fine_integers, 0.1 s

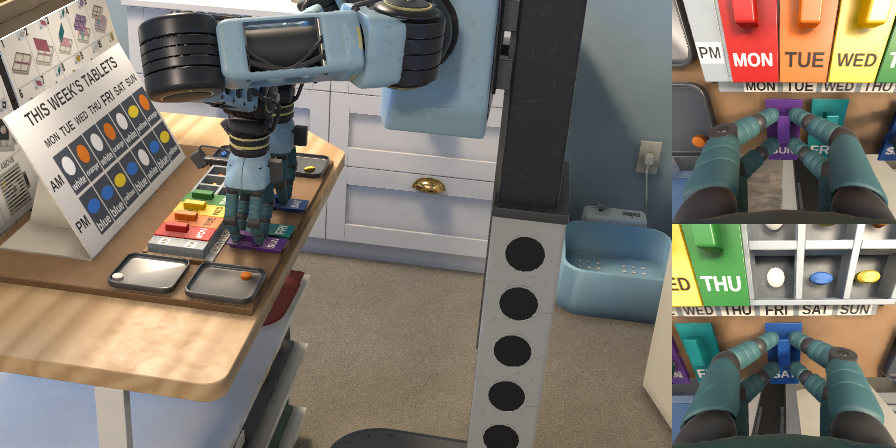R 311 -46 818, 0 0 -100, 2 -100 0, 9, tips 19 -13 131, 19 12 131, -19 13 131, -19 -12 131. L 309 105 818, 0 0 -100, 1 -100 0, 9, tips 19 12 130, 19 -13 131, -19 -13 131, -19 12 131. Base. Camera -84 1421 1492, 17 -88 -43, -98 -21 3
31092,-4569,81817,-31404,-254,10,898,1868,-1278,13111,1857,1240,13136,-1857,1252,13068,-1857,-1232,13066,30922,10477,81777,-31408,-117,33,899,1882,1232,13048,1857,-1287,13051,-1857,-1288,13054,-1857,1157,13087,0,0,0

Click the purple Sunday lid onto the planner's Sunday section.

31096,-4847,84075,-31404,-255,1,0,1866,-287,12729,1857,-260,12536,-1857,57,12535,-1857,-31,12529,31133,10003,84233,-31408,-117,24,0,1878,185,12504,1857,453,12188,-1857,550,12191,-1857,-679,12122,-1,13,2
